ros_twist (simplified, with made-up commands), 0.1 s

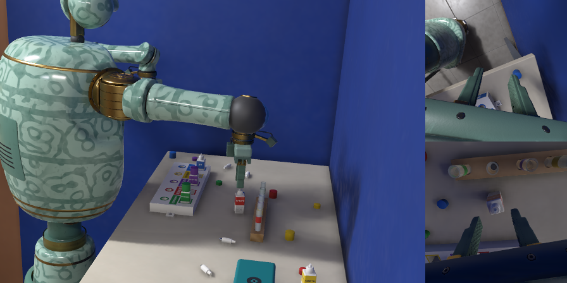R 429 -282 103, 0 1 -100, -61 -79 0, 46. L 441 261 177, 0 1 -100, 99 12 0, 40. Base. Camera -622 -1439 731, 60 74 -31, 79 -62 5

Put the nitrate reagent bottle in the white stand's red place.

right_twist: {linear: {x: -0.002, y: -0.006, z: -0.005}, angular: {x: -0.03, y: 0.00, z: 0.01}}
right_gripper: {position: 0.046}
left_twist: {linear: {x: 0.000, y: 0.000, z: 0.000}, angular: {x: 0.00, y: 0.00, z: 0.00}}
left_gripper: {position: 0.040}
cmd_vel: {linear: {x: 0.000, y: 0.000}, angular: {z: 0.00}}
